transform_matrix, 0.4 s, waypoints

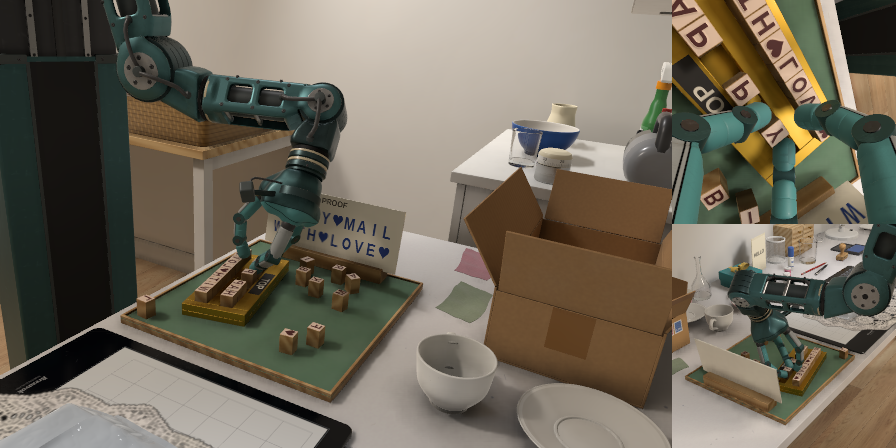R 337 85 47, -40 -21 -89, -79 57 22, 22, tips 0 -20 152, 16 9 151, -18 10 152. Base. Camera 923 -443 399, -60 72 -35, 75 65 8
matrix: -0.462 -0.790 -0.403 0.337 -0.791 0.573 -0.214 0.085 0.400 0.220 -0.890 0.047; gripper: 0.022; thumb: 0.000 -0.020 0.152; index: 0.016 0.009 0.151; middle: -0.018 0.010 0.152
base: 0.000 0.000 0.000

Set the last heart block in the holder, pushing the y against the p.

matrix: -0.457 -0.796 -0.397 0.340 -0.799 0.564 -0.210 0.083 0.392 0.221 -0.893 0.064; gripper: 0.026; thumb: 0.000 -0.021 0.152; index: 0.019 0.011 0.152; middle: -0.019 0.011 0.152
